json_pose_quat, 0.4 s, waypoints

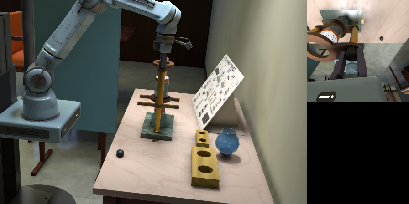R 587 -70 315, 0 0 -100, 22 -97 0, 27. Camera 670 -1548 702, -7 94 -35, 99 10 7
{"arm": {"position": [0.587, -0.070, 0.315], "rotation": [0.001, 0.994, 0.112, 0.001], "gripper": 0.027}}

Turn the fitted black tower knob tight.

{"arm": {"position": [0.586, -0.070, 0.315], "rotation": [0.001, 0.998, 0.063, 0.000], "gripper": 0.036}}
